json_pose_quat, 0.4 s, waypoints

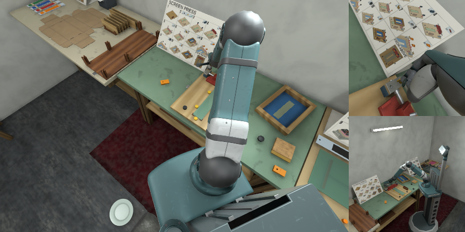R 627 -311 64, 15 -8 -99, 85 -49 17, 0, tips 21 44 80, 17 49 124, 6 43 75. Base. Camera 2 149 766, 47 -18 -87, -35 -94 0
{"arm": {"position": [0.627, -0.311, 0.064], "rotation": [0.073, 0.863, 0.498, 0.043], "gripper": 0.000, "thumb": [0.021, 0.044, 0.080], "index": [0.017, 0.049, 0.124], "middle": [0.006, 0.043, 0.075]}, "base": [0.000, 0.000, 0.000]}

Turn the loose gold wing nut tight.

{"arm": {"position": [0.638, -0.328, 0.073], "rotation": [0.074, 0.868, 0.489, 0.043], "index": [0.017, 0.049, 0.125]}}
